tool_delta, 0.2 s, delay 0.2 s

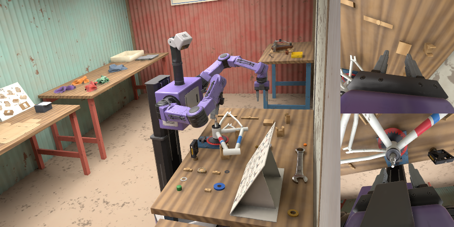R 175 730 1814, -18 98 8, -40 0 -92, 61. L 529 761 2067, 0 100 0, 96 0 -28, 46. Base. Camera 933, -5 35 93, 99 13 0

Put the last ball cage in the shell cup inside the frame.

R543600503501509512500 L499500499 B500500500
